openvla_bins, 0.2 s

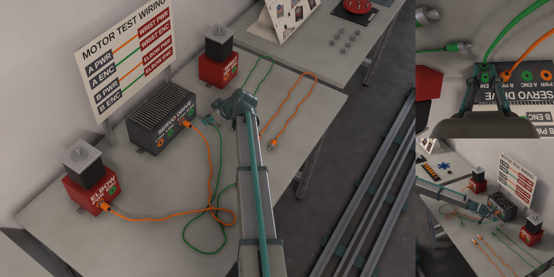R -1 -70 1469, -50 21 84, -59 63 -51, 14. Base. Camera 1152, 0 -63 -77

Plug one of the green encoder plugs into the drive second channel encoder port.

124 124 129 128 127 127 0 128 128 128
